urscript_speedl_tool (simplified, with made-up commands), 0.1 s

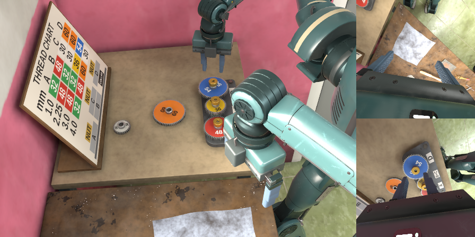R 44 843 900, 0 100 0, 98 0 -21, 40. L 83 630 385, 0 100 0, 45 0 -89, 110. Base. Camera 979, -6 77 64, 100 7 0

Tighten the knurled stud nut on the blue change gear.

right: speedl(in_tool([0.000, 0.000, -0.074, 0.00, 0.00, 0.00]), a=5)
right: rq_move(162)
left: speedl(in_tool([0.000, 0.000, 0.000, 0.00, 0.00, 0.00]), a=5)
left: rq_move(0)
set_base([0.000, 0.000, 0.00])
